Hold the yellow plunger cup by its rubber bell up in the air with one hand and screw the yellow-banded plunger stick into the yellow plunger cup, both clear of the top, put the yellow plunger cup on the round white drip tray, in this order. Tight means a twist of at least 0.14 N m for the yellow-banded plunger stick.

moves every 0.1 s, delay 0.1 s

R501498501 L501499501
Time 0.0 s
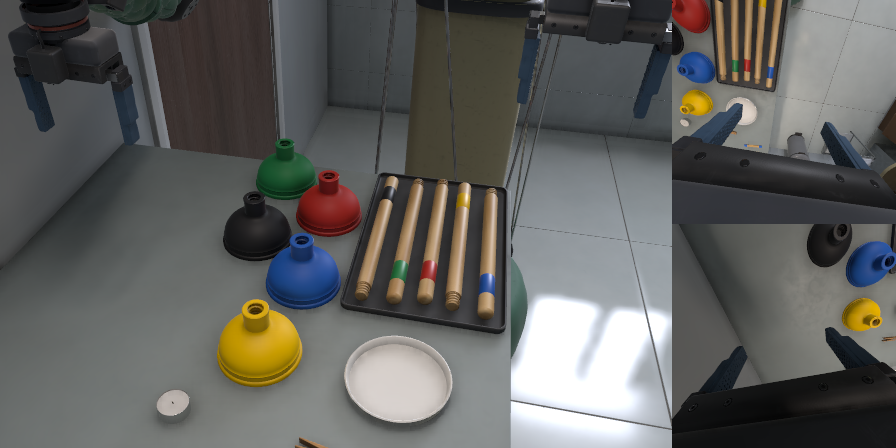C538 R425598419500600500596500472110e427588538 L568580402500600500596500472110e688539437

R502492475486500499500 L500500504
R504482434465500499500 L498502510
R509481429462505496500 L496505518500500500460
R516492461478515490500 L493509525500499500460
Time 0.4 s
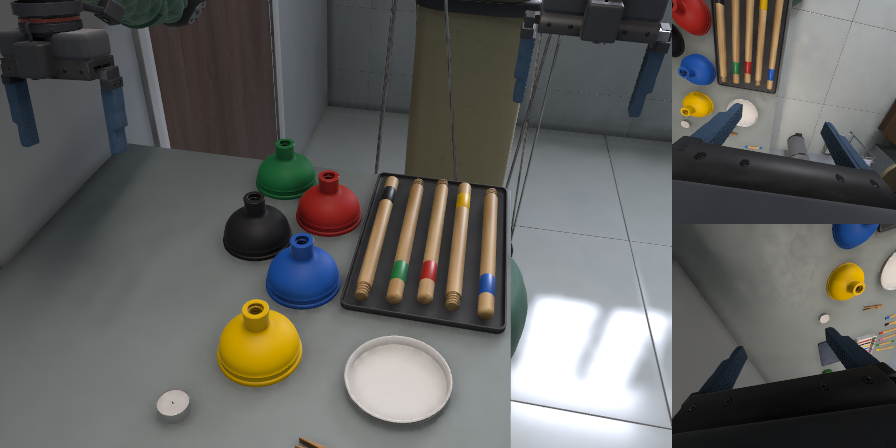C538 R426594402502595470596490473110e430590536 L567581404500600500596500472100e688540437

R521502486490521484500 L490514533500499500460
R523507495495522482500 L488519540500499500460
R523509496498522482500 L488525542
R522512496500522482500 L488529540500499500500
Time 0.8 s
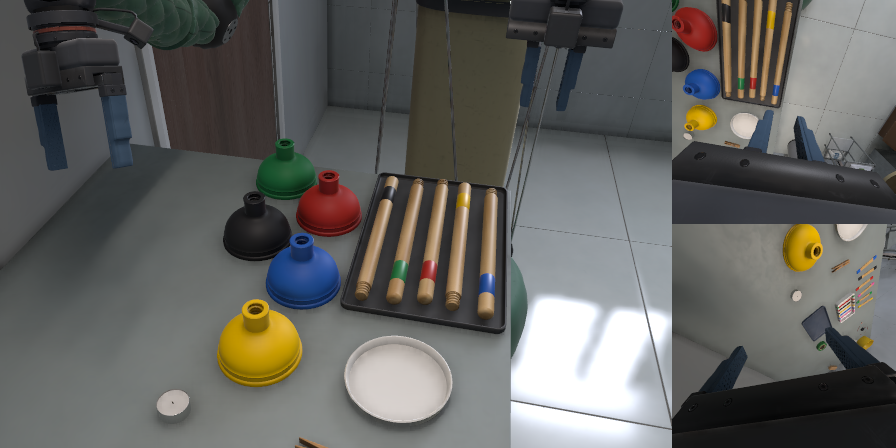C538 R436596395512588454575461446110e448602533 L562590421500600500596500474030e686548439

R521514496501521481500 L490533536500499500500
R521517496502520480500 L490536534500499500500e491523507
R521517496504519480500 L491539531500499501500e491522508
R521519497506519479500 L491541529500499501500e491523509
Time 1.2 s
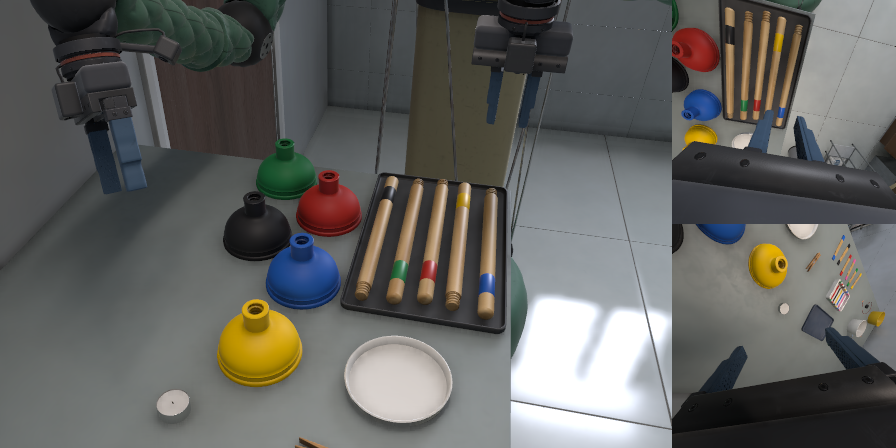C538 R443602393522585452546447429110e459607531 L558603434500600500597500475030e683555441

R520520497507518479500 L492543527500499500500e491524510
R519521497507517479500 L493543524500499500500e491523510
R518523498509516478500 L494542521500499500500
R518524498510514478500 L496537517500499500500
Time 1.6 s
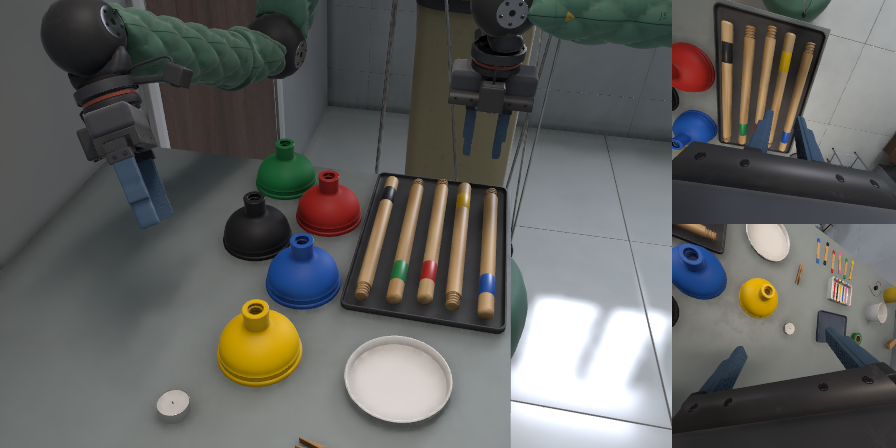C538 R452612391536581453507447415110e475612527 L554622444500600500597500476030e680565446

R517524498511513479500 L496528512
R517526499512512478500 L498520509
R515527499512511477500 L499511505
R514527500513509477500
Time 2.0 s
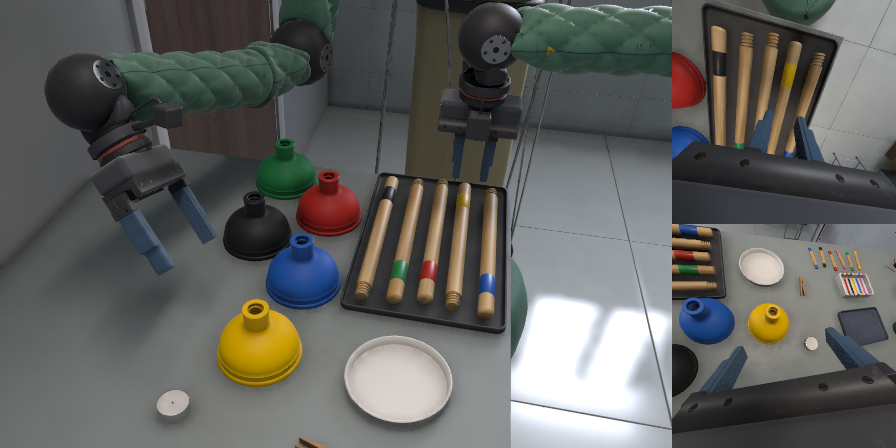C538 R460625390556572458472469409110e489613521 L553634449500600500597500477030e679572450

R513526500513508479500 L499499502
R511523500512506481500
R508519501510504485500
R505511501506503490500
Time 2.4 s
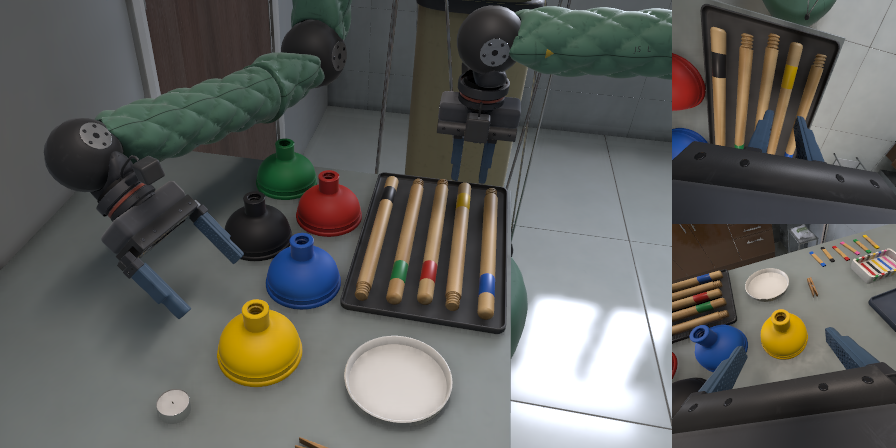C538 R464635389570561464459493409110e493611517 L553635449500600500597500477030e679572450

R503506502504502494500
hold
hold
L500499501
hold
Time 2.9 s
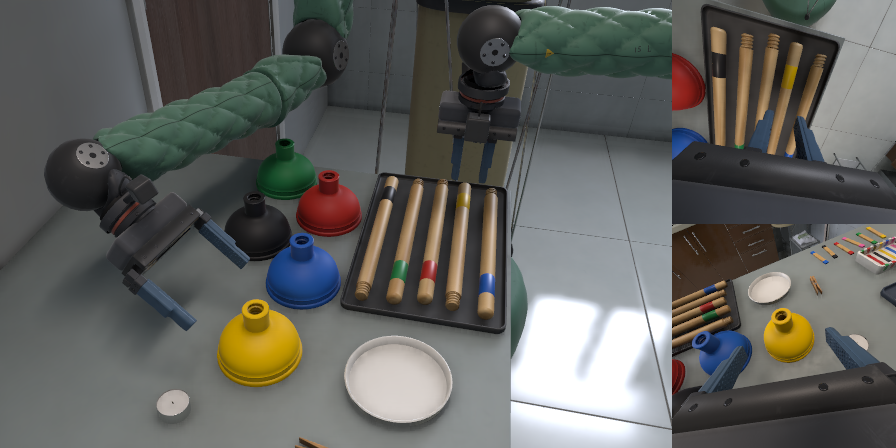C538 R466638389574558465457501410110e494610515 L553635449500600500597500477030e679572450

hold
R499498502 L499498502
hold
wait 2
R501502500 L500503501
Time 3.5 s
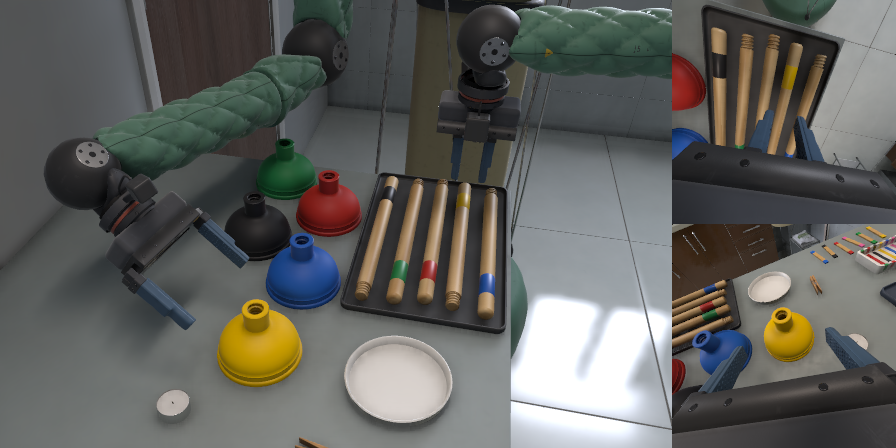C538 R465637390574558465457501410110e494610516 L553634449500600500597500477030e679572450

R503506499 L500508501
R507512497 L500514501
R511516496 L500520501
R513519494 L501525501e496507503
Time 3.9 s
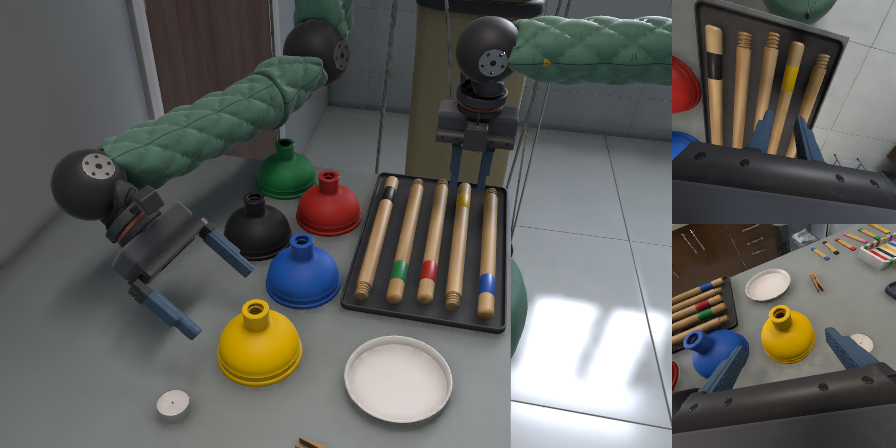C538 R468642388574558465457501410110e494610515 L553639449500600500597500477030e678574451

R515520494 L500526502e496507503
R515519494 L500525502e495508504
R513516495 L500521502
R510512496 L500517501
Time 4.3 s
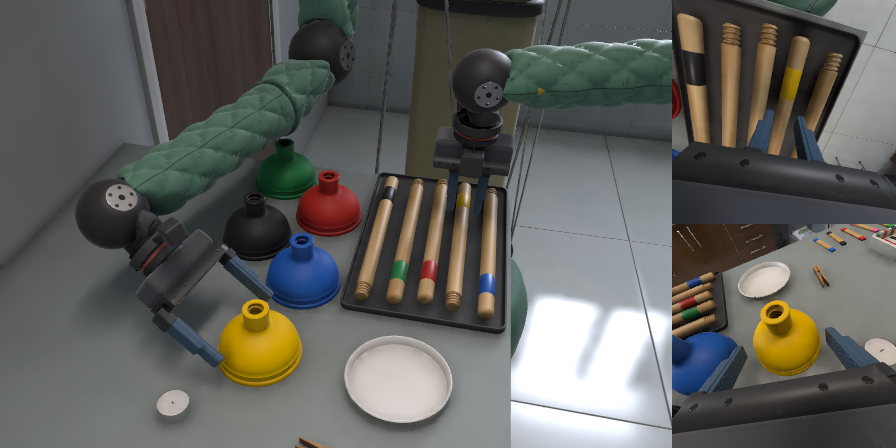C538 R474651385574558465457501410110e497610514 L553651449500600500597500477030e678577453

R508508497 L499512501
R506505498 L499509501
R505504499 L500506501
R504502499 L500504501
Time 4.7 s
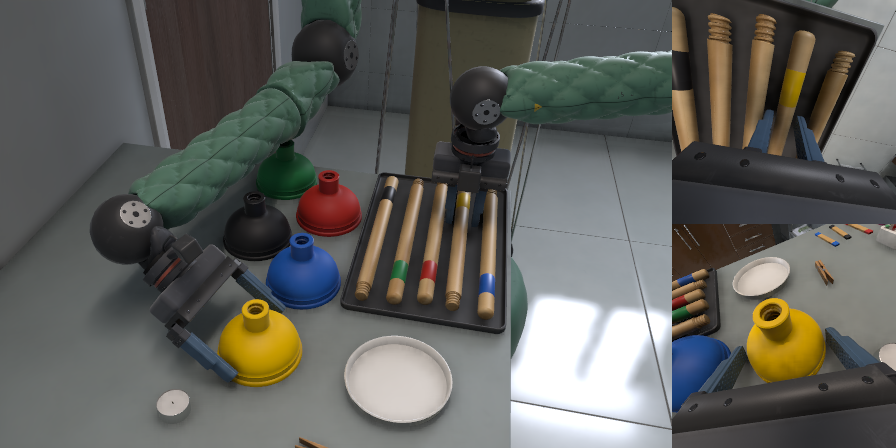C538 R477655384574558465457501410110e498610513 L553656449500600500597500477030e677579455

L499502501
R501499501
hold
hold
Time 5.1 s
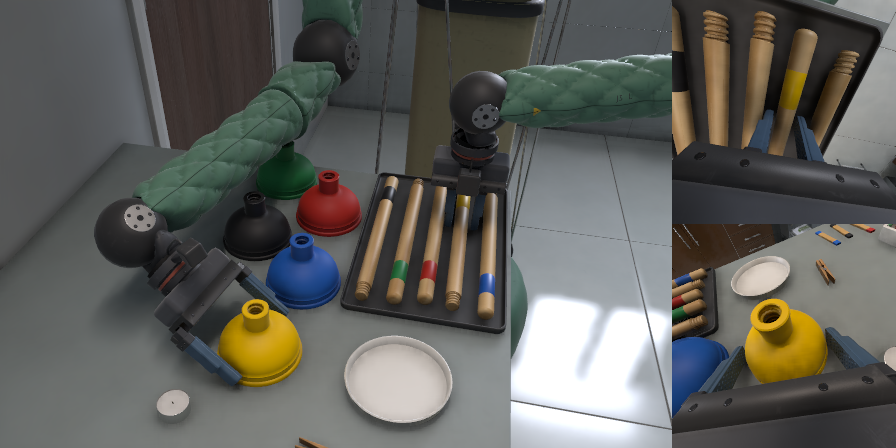C538 R478656383574558465457500410110e498610513 L553657449500600500597500477030e677580455

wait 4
R500498501
hold
hold
R500498502500500500486 L500499502500499500470
hold
hold
hold
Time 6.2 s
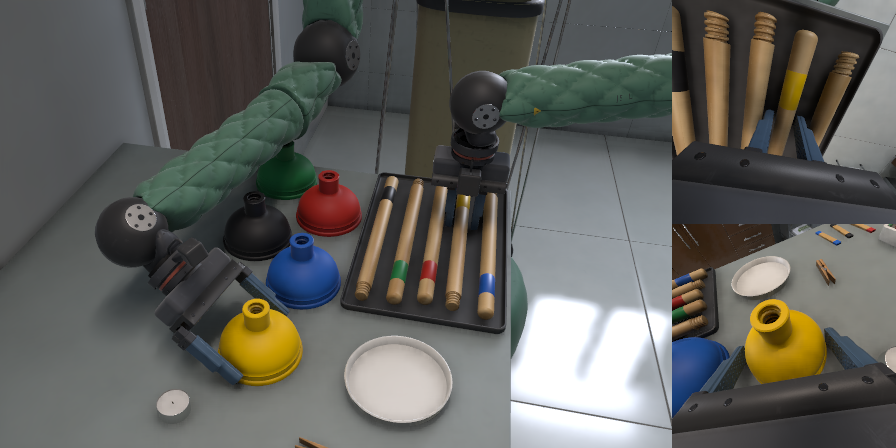C538 R478655383574558465457501410106e499610513 L553657450500600500598500478021e677580456

hold
hold
hold
hold
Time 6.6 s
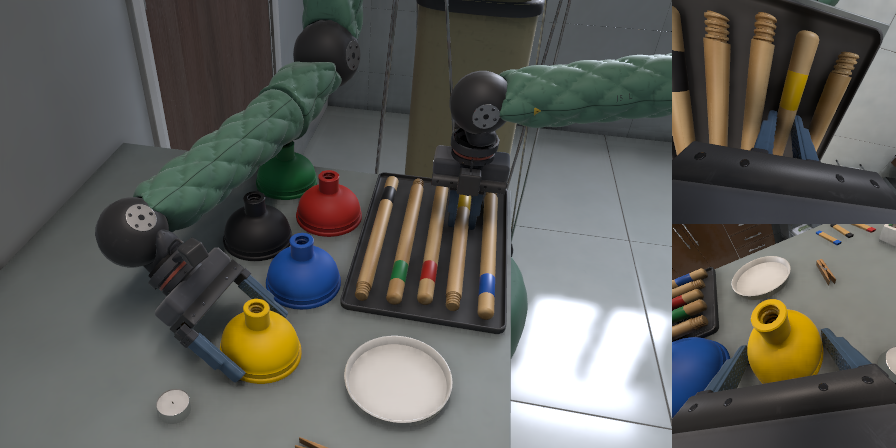C538 R478655383574558465457501410099e499610513 L553657449500600500598500478021e677580456

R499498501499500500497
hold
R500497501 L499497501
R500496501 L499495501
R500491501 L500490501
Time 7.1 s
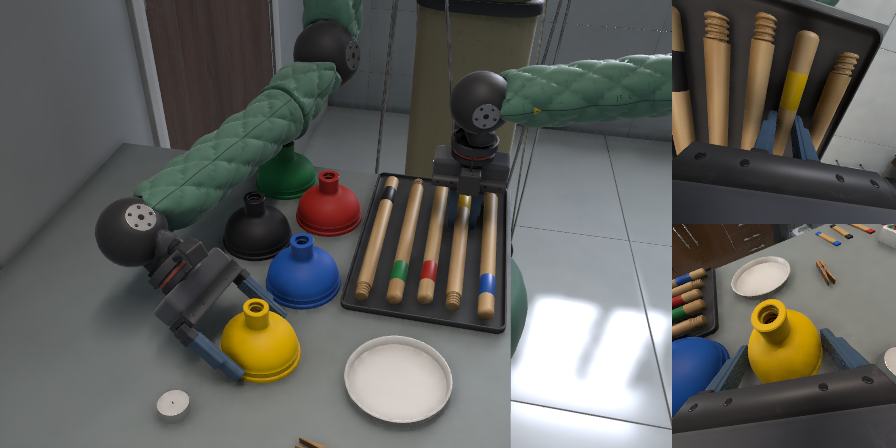C538 R478655383574558465457500410097e499610514 L553657449500600500598500478021e677580456

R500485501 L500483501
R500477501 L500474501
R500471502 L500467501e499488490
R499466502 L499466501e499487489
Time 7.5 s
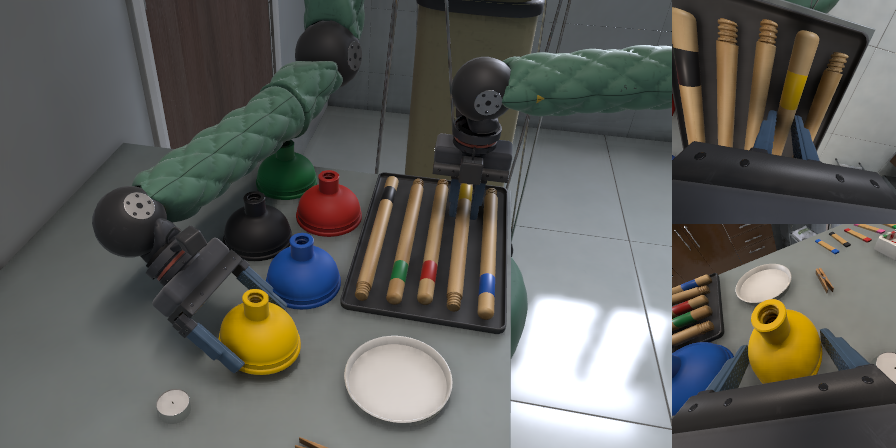C538 R478650383574558465457500410097e500610514 L553651449500600500598500478022e678578454

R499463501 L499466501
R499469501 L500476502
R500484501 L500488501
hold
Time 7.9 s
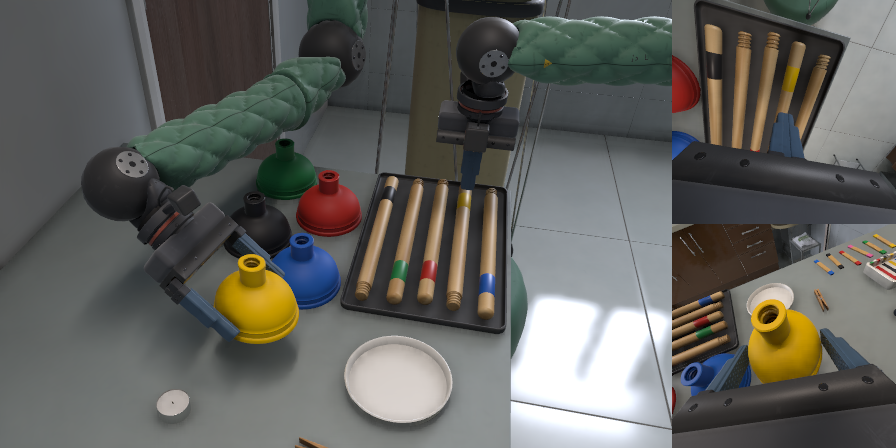C538 R478636383573558465457500410097e501610513 L553638449500600500598500478000e679573451

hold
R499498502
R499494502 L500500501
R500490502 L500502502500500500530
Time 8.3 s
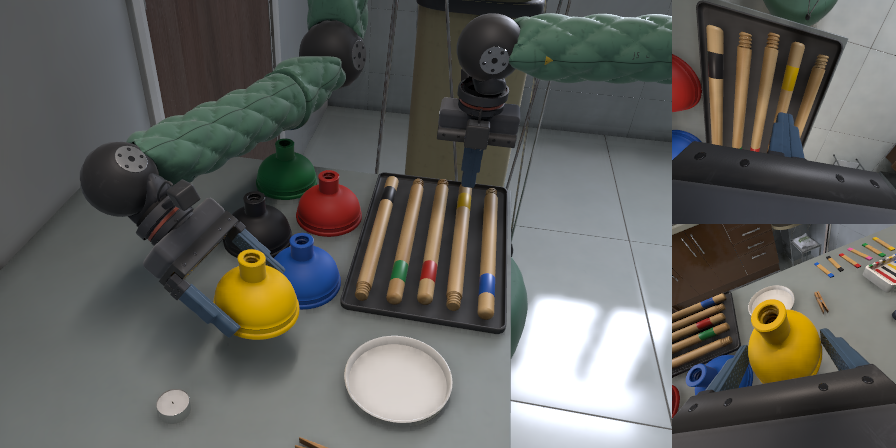C538 R478635383574558465457500410097e501610513 L553637449500600500598500478000e679573451

R500487501 L500505502
R500486501 L499507501
R499486501 L499510501
R499488501 L500512501499500500500
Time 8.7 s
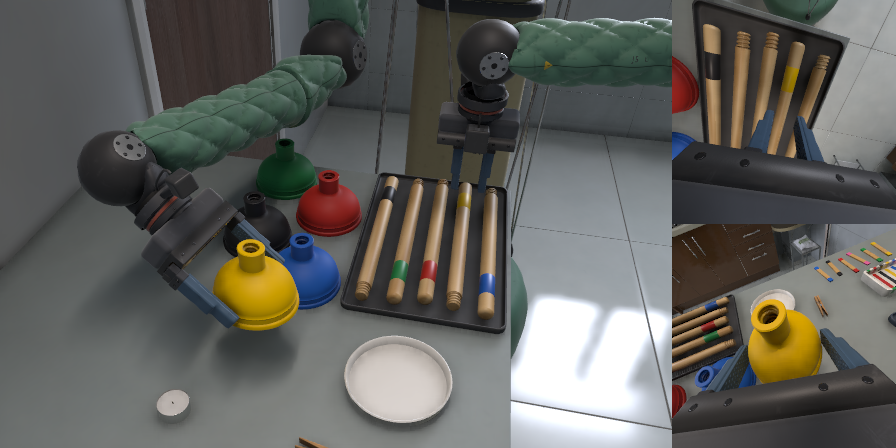C538 R478631383574558465457500410097e502609512 L553640449500600501598500478030e679574452

L500515501
L499518501
L499519501
L499519501
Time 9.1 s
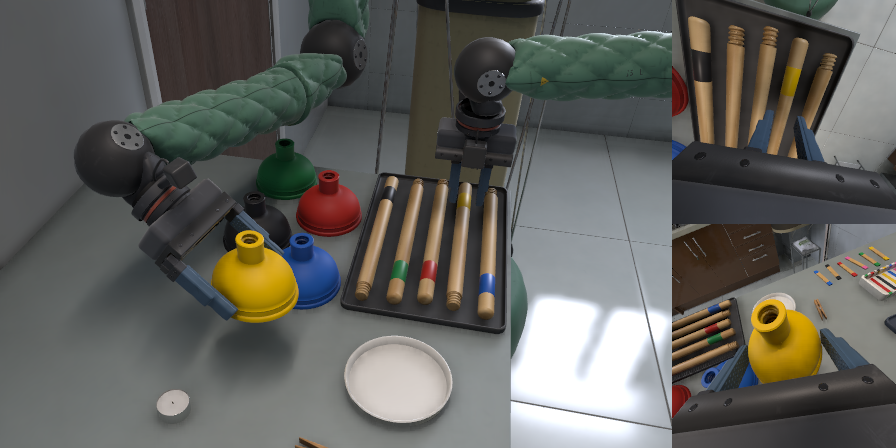C538 R478628383574558465457500410097e502609512 L553647449500600500598500478030e678576453

L500517501
L500515502e495503500
L499511502e495502499
L499507501
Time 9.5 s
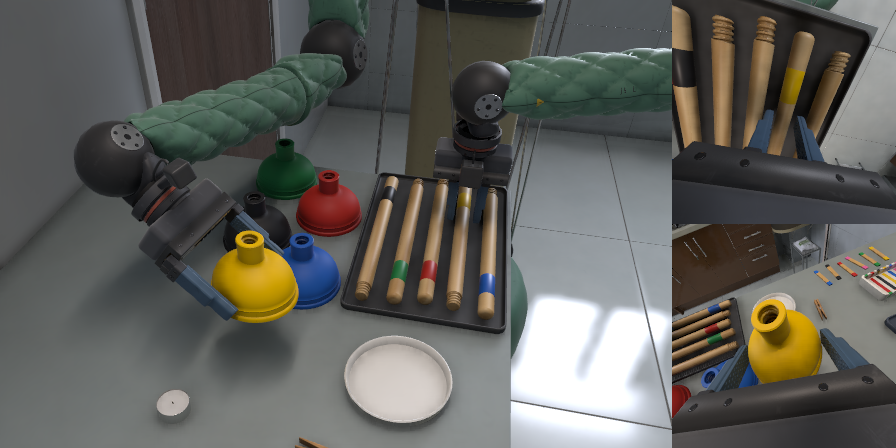C538 R478628383574558465457500410097e502609512 L553655449500600500598500478030e678579455

L499504501
L500502501
hold
hold
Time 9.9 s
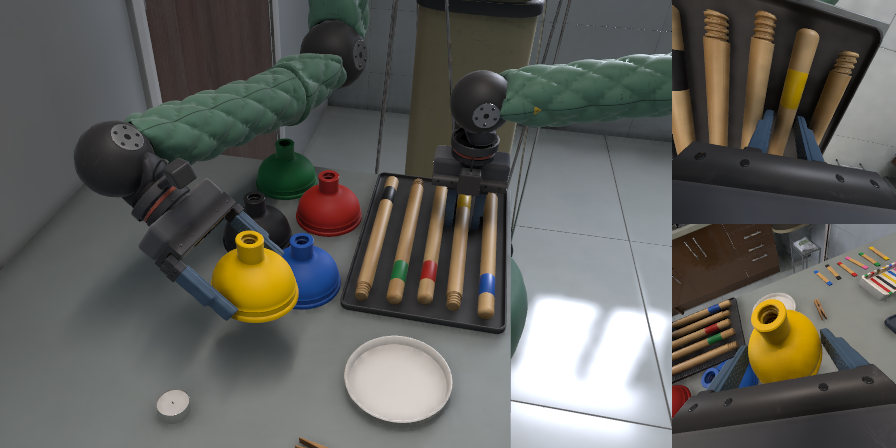C538 R478628383574558465457500410097e502609512 L553657449500600500598500478030e677580455

L499499501
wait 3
L499498501500500500470
hold
hold
L500499501
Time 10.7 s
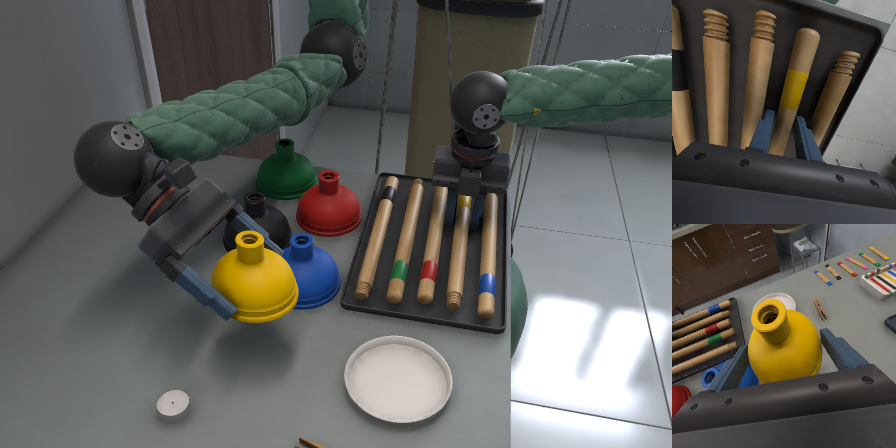C538 R478628383574558465457500410097e502609512 L553658449500600500598500478021e677580455

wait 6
L500498501
L500495501
L499490501
L499483502
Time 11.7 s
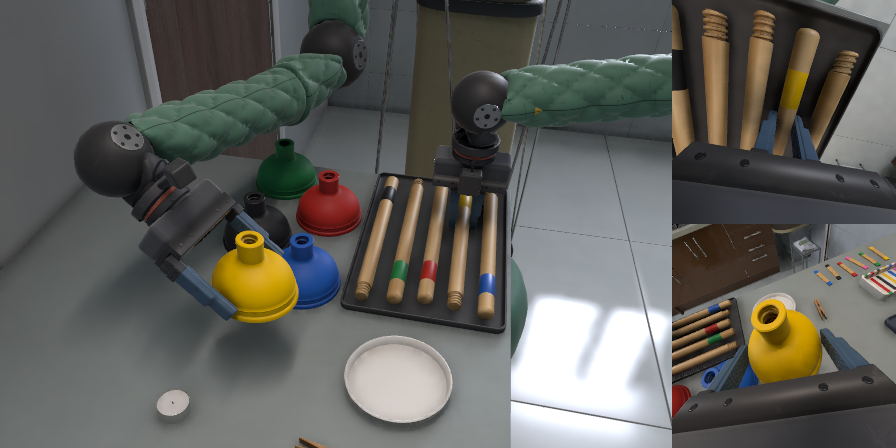C538 R478629383574558465457500410097e502609512 L554657449500600500598500478021e677580455

L499475502
L500467501
L500464501
L500467501e498488490
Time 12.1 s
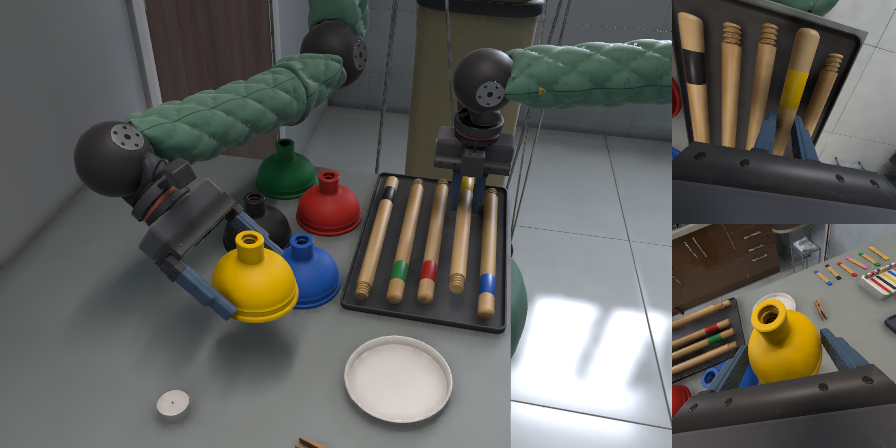C538 R478628383574558465457500410097e502609512 L553647449500600500598500478021e678577454

L499473501e497489490
L499480501
L500489501
L500494501
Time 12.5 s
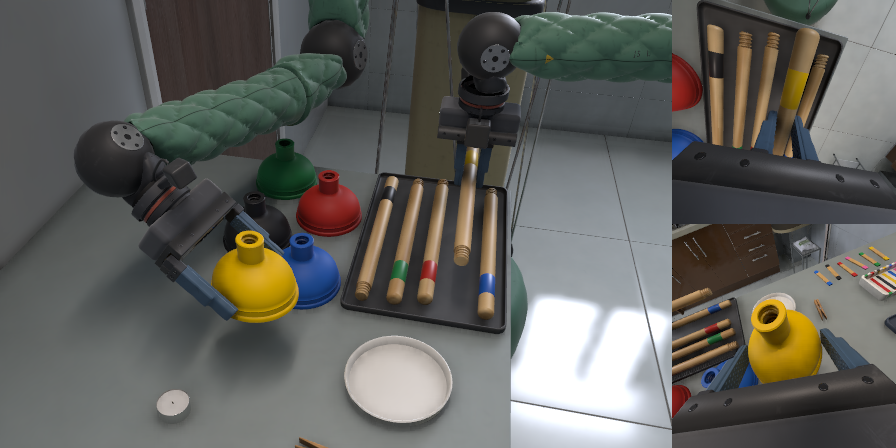C538 R478629383574558465457500410097e502609512 L553636449500600500598500478021e679573451

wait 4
L499499502
hold
hold
L499498501
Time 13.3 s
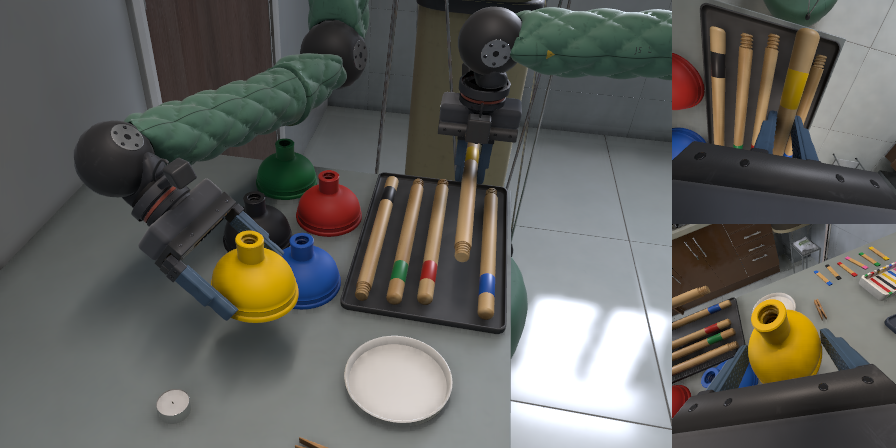C538 R478628383574558465457500410097e502609512 L553635449500600500598500478021e679572450

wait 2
R503497502 L498493500501498499500
R507497502500499500500 L495486498504496499500
R512497502500498500500 L492475494507492499500
R517497503500497500500 L489466491510489499500
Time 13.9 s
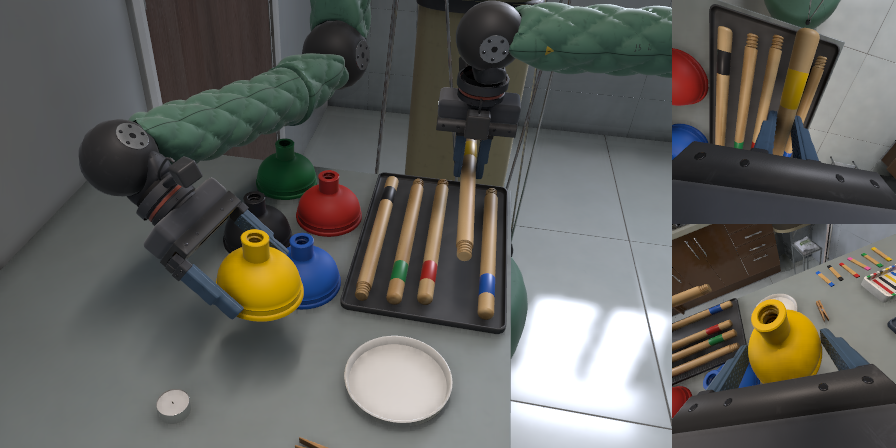C538 R480628383574558465458500409097e503609512 L552631448501600504598500482021e678572450

R523497504500497500500 L486457487514485499500
R528496504500496500500 L483452484516482500500e482492487
R532496505500495500500 L482451482517481501500
R535495505500495500500e505500501 L481450480519480502500
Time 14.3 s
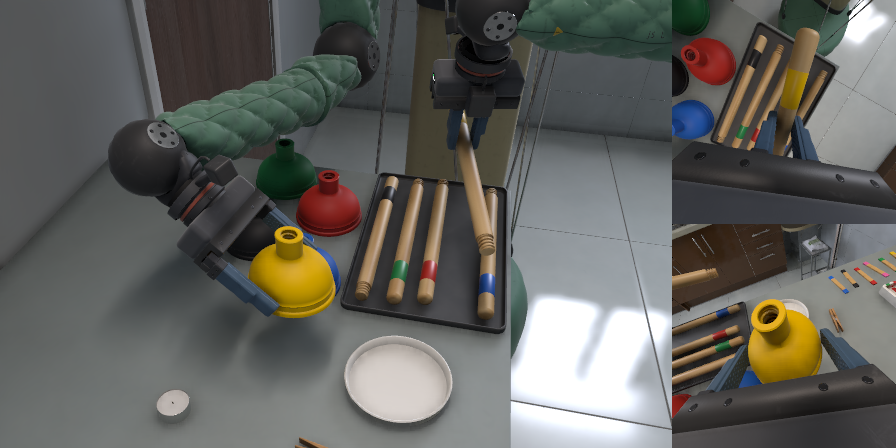C538 R491627384575558470462500407097e507610513 L546613442498597525600501506021e673570446

R537495505500495500500e497502504 L482452478519480504500
R535495505500494500500e498501502 L482453477518479505500
R533495505500494500500e494501501 L481453475519478507500
R530495504500495500500e493500500 L482454473519478509500
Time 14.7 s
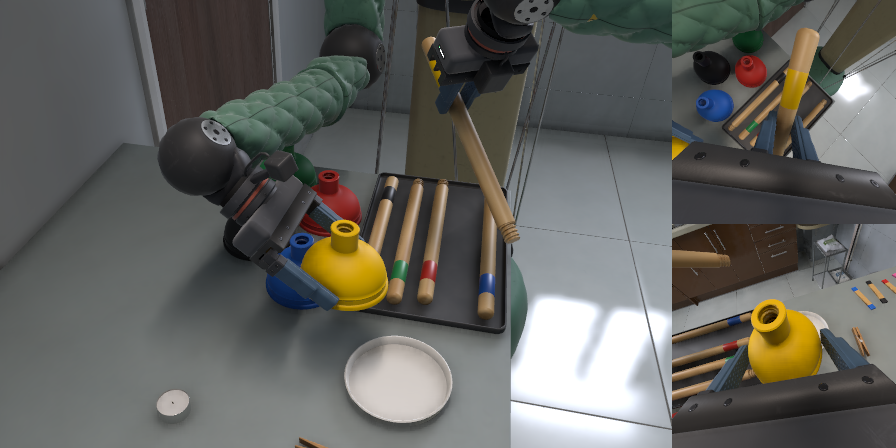C538 R507626386577559476470500405097e510612516 L538593432481586548593500536021e668568443

R524497504500497500500e498499498 L483456472518477511500
R519497504500497500500 L485458471516477512500
R513497503 L487462471515478513500
R509497502 L488464471515477515500
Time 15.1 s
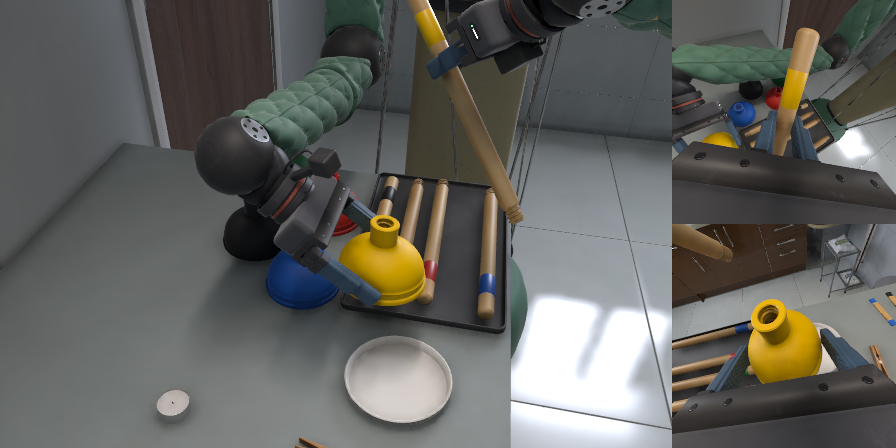C538 R517625387578559480475500403097e510614518 L532575419450566557576501565021e667570444

L489467472513478516500
L490469472512478517500
R499498502 L491472472510477518500
L492475473509477518500
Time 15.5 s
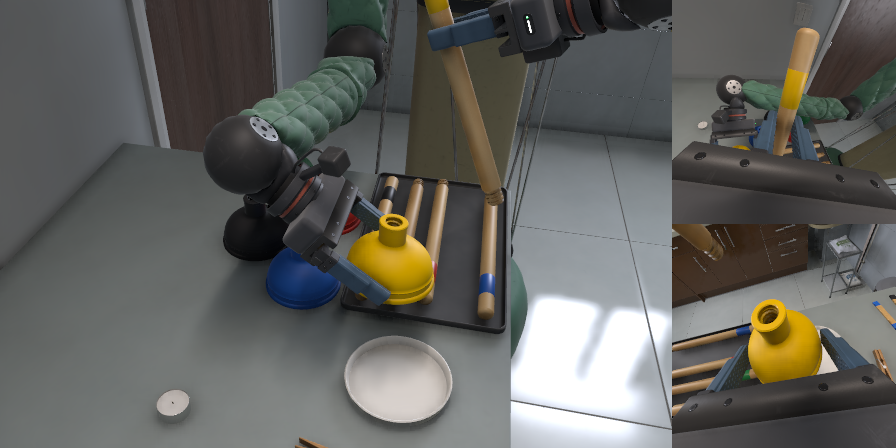C538 R519625387578559480475500403097e512614518 L528561405420539546550501586021e669577450

L494478475507478519500
L493481476506479519500
L491488479504481516500
L487494483502485513500
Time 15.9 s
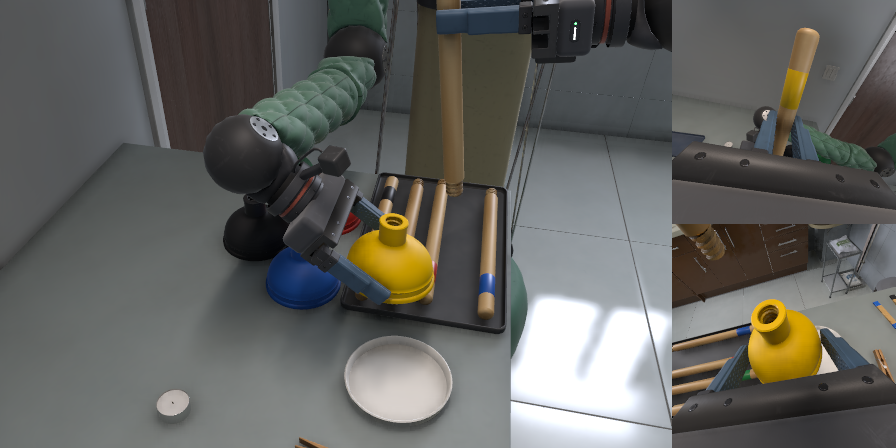C538 R519625387578559480475500403097e512614518 L525552394403512521521500598021e668588459

L483501489501490509500
L481507493500495504500
L482508496500497502500
L486507499
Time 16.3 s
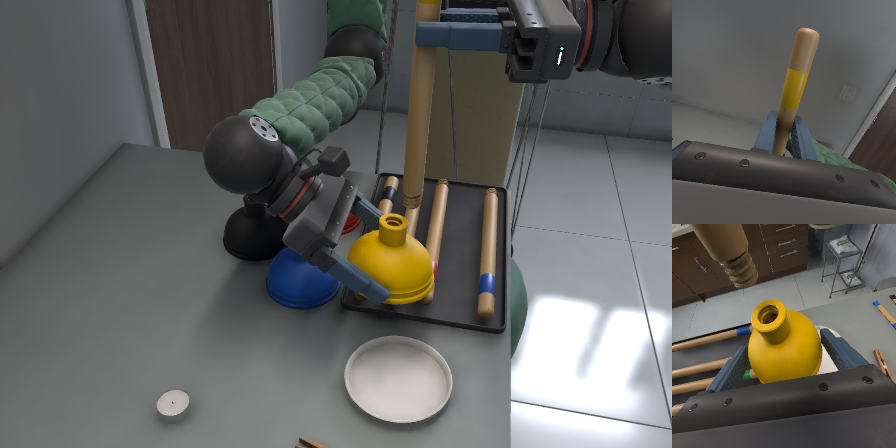C538 R519625387578559480475500403097e512614518 L519553388400501509509500600021e662596465

L492505501
L496502501
R500498501
L498499502
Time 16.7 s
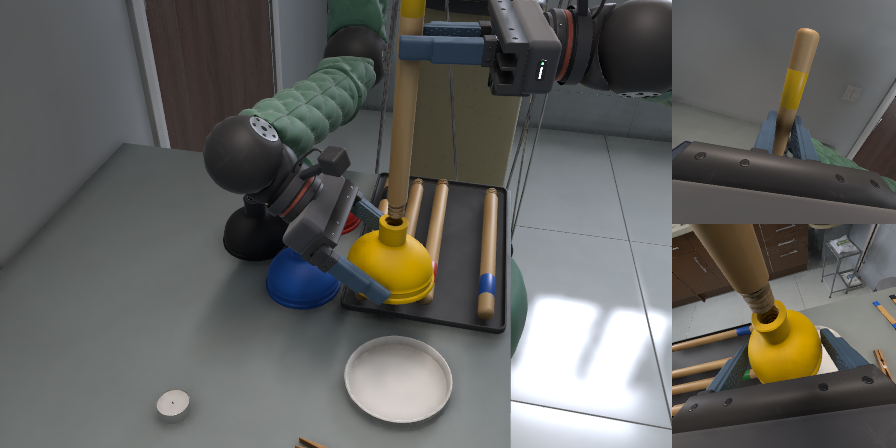C538 R519625387578559480475500403097e512614518 L516556388400500508508500600021e658597465

hold
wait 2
L498499502
hold
L498499501
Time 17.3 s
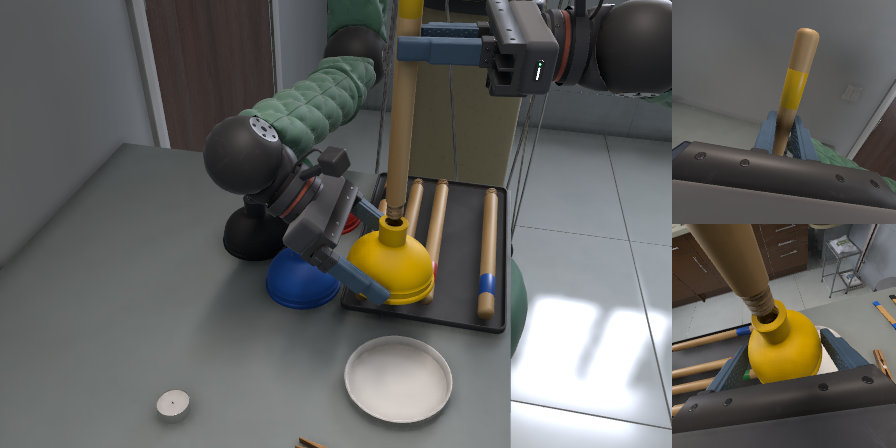C538 R519625387578559480475500403097e512614518 L515556388400500508508500600021e658597465

R499498502
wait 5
L499498502
hold
hold
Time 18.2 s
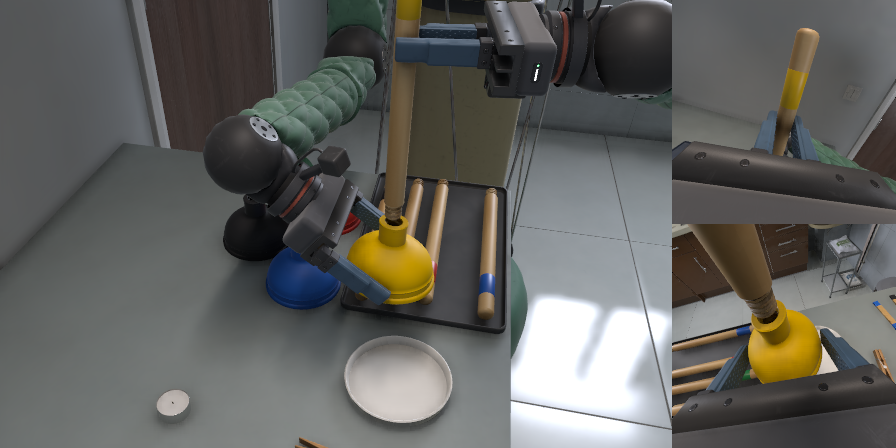C538 R519625387578559480475500403097e512614518 L515556388400500508508500600021e658597465

L500499502
L500500502
L499501502
L499502502
L499502502
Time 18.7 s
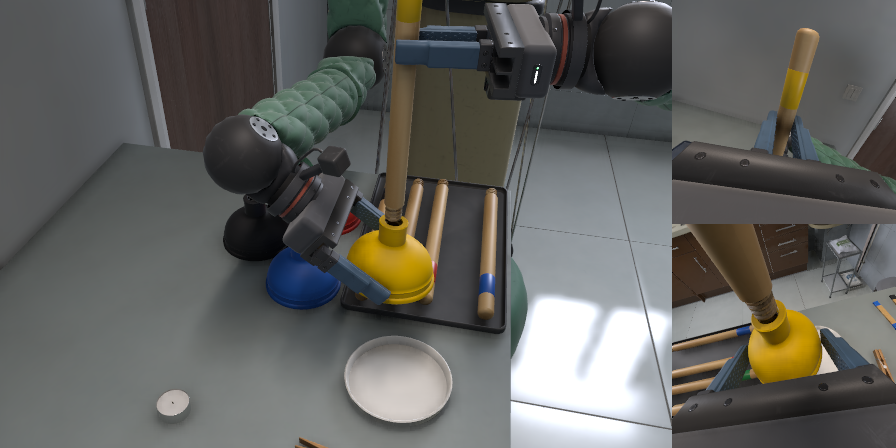C538 R519625387578559480475500403097e512614518 L515557388400500508508500600021e658597465

L499502502
L499501502
L499500502
hold
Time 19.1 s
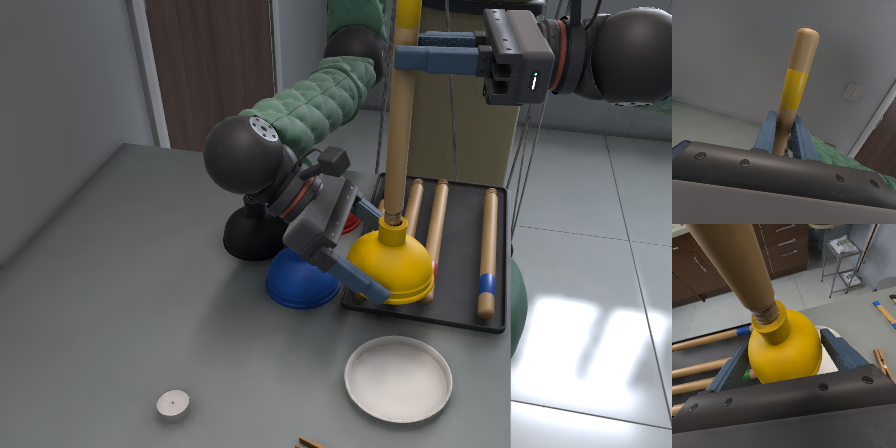C538 R519625387578559480475500403097e512614518 L515558388400500508508500600021e657598466

hold
L499500502
hold
L500500501
L500500501
hold
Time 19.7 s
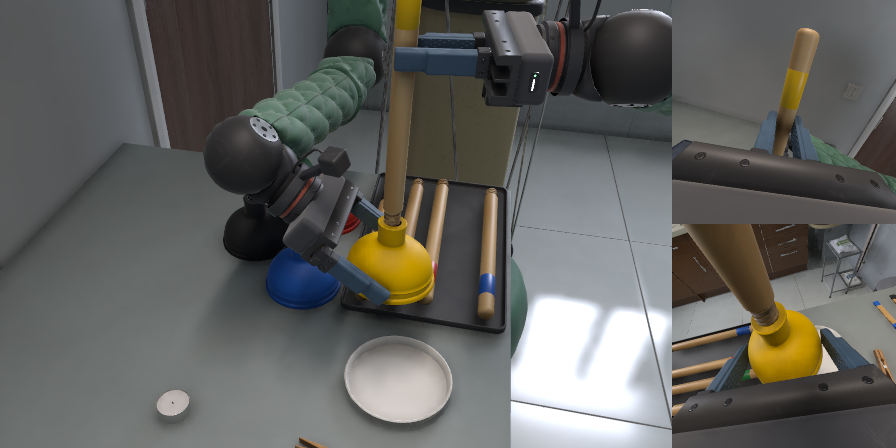C538 R519625387578559480475500403097e512614518 L515559388400500508508500600021e657598466

hold
hold
L499500502
hold
L499500502
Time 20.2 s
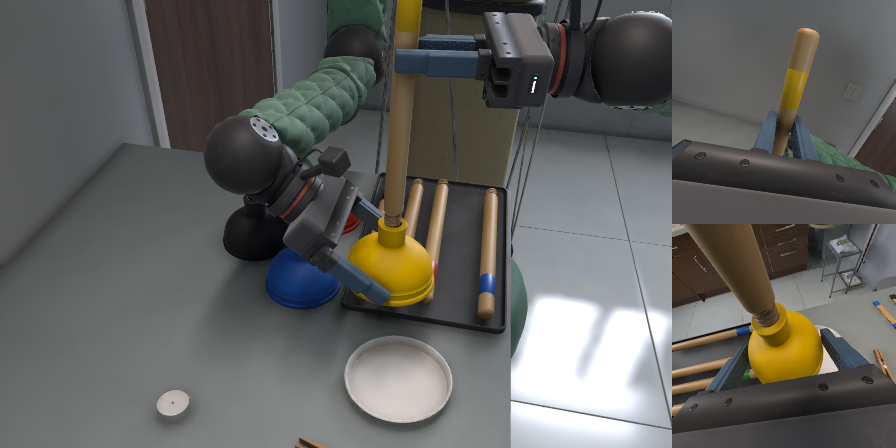C538 R519625387578559480475500403098e512614518 L515559388400500508508500600021e657598466

L499500501
hold
hold
hold
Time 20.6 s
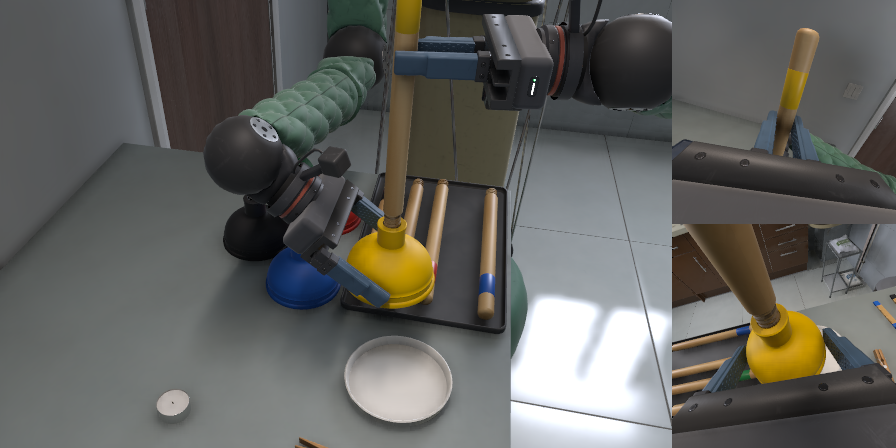C538 R519625387578559480475500403104e512614518 L515560388400500508508500600021e657598467

hold
L499499502
R500498501499499500500
R500498501 L500500502
L500501502
L499502502
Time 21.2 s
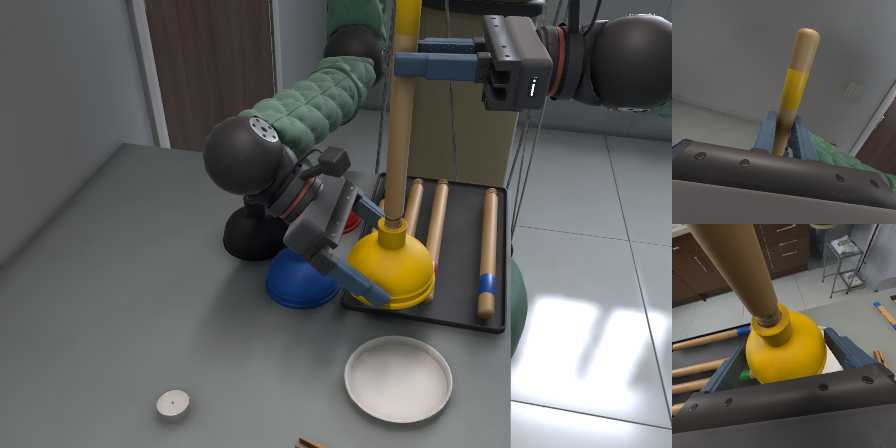C538 R519625387578559481476500403106e512614518 L515560388400500508508500600021e657598467

L498501502500501499500
L498500502500504499500
L499500502500507500500
L499500502500512500500
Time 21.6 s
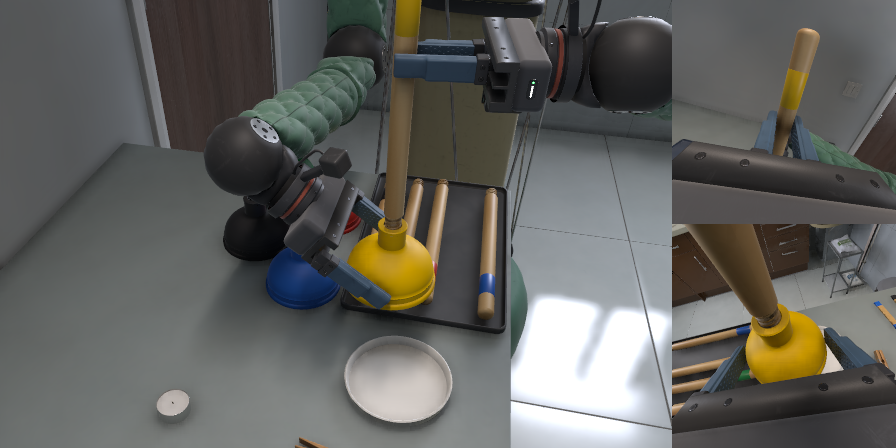C538 R519625387578559481476500403106e512614518 L515560388401500511511500599021e656598465

L499499503500516500500
L499499503500518500500
L500500503500518500500
R499497502 L500499503500518500500
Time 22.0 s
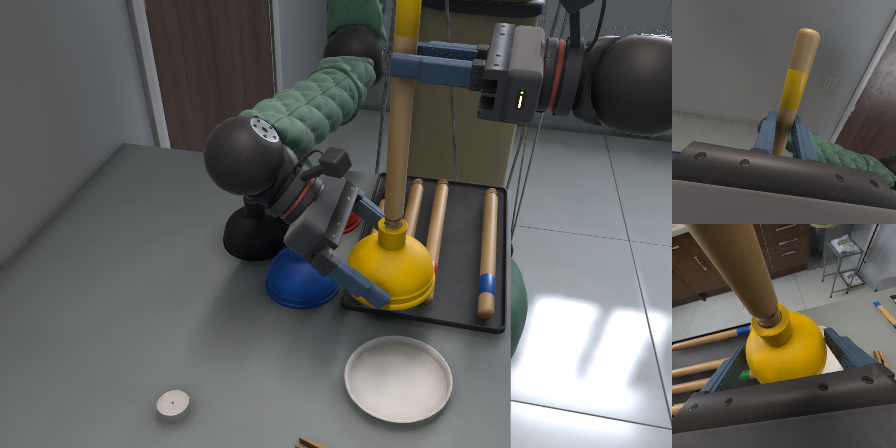C538 R519625387578559481476500403106e512614518 L515560388406500534534500594021e649593459

L500499504499517500500
L500498504499514500500
L500498503499510500500
L500497502500506500500
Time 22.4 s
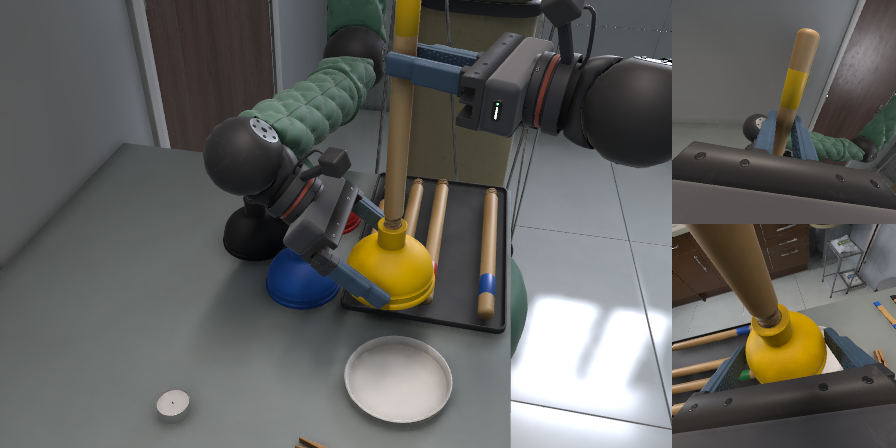C538 R519625387578559481476500403106e512614518 L515560389416500554554500584021e642588453

hold
hold
hold
L499498501499500500525
hold
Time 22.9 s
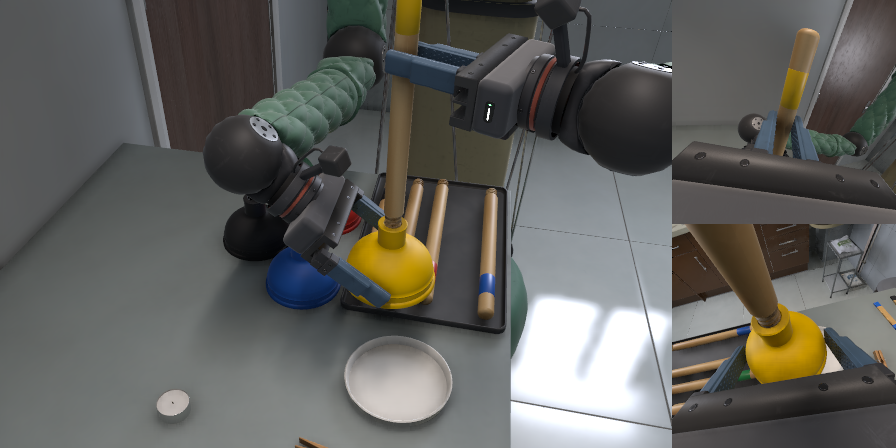C538 R519625387578559481476500403106e512614518 L516560389418500557557500582021e642588452

hold
hold
hold
hold
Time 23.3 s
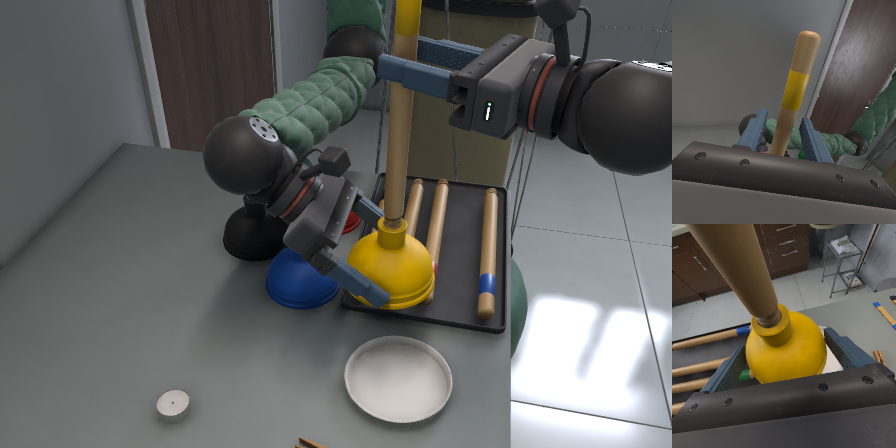C538 R519625387578559480476500403106e512614518 L515560389418500557557501582046e641587452

L500496502499500498500
L500493502497500495500
L500487502494500491500
L500481501491499486500
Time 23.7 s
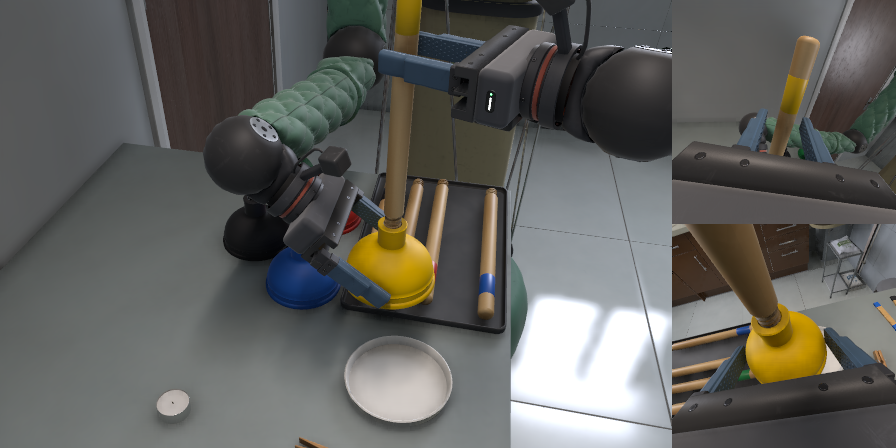C538 R519625387578559481476500403106e512614518 L515558389418506557557500582046e643586451

L499477501487500481500
L500477502485500478500
L499480502483500476500
L500488501483500475500
